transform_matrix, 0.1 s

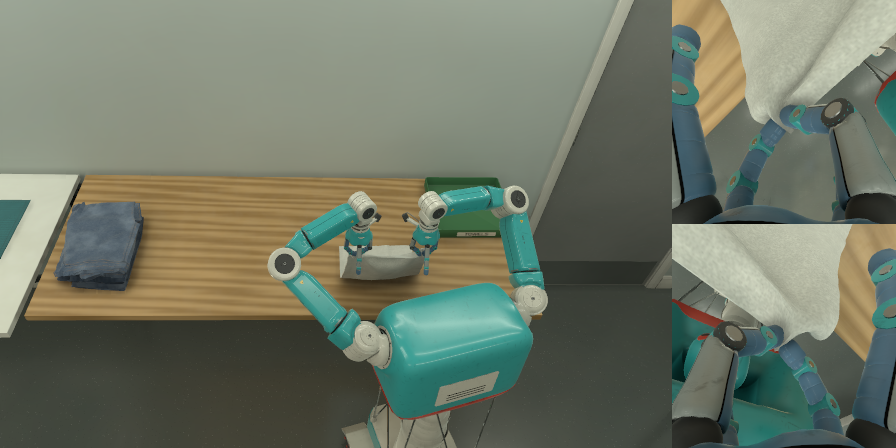R 305 -22 297, -1 -1 -100, -27 -96 1, 0, tips 0 -8 121, 75 0 121, 0 4 118, -83 0 119. L 360 185 298, 0 0 -100, -27 -96 0, 0, tips 0 5 119, 75 0 122, 0 -7 119, -76 0 122. Base. Camera -747 661 1643, 66 -24 -71, -30 -95 4
right matrix: 0.963 -0.268 -0.008 0.305 -0.268 -0.963 -0.005 -0.022 -0.006 0.007 -1.000 0.297; gripper: 0.000; thumb: 0.000 -0.008 0.121; index: 0.075 0.000 0.121; middle: 0.000 0.004 0.118; ring: -0.083 0.000 0.119
left matrix: 0.963 -0.268 0.004 0.360 -0.268 -0.963 -0.003 0.185 0.005 0.002 -1.000 0.298; gripper: 0.000; thumb: 0.000 0.005 0.119; index: 0.075 0.000 0.122; middle: 0.000 -0.007 0.119; ring: -0.076 0.000 0.122
base: 0.000 0.000 0.000

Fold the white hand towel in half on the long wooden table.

right matrix: 0.964 -0.267 -0.007 0.312 -0.267 -0.964 -0.006 -0.024 -0.005 0.007 -1.000 0.287; thumb: 0.000 0.016 0.100; index: 0.076 0.000 0.122; middle: 0.000 -0.026 0.088; ring: -0.085 0.000 0.117
left matrix: 0.964 -0.267 0.005 0.367 -0.267 -0.964 -0.002 0.184 0.005 0.001 -1.000 0.287; thumb: 0.000 -0.016 0.101; middle: 0.000 0.024 0.088
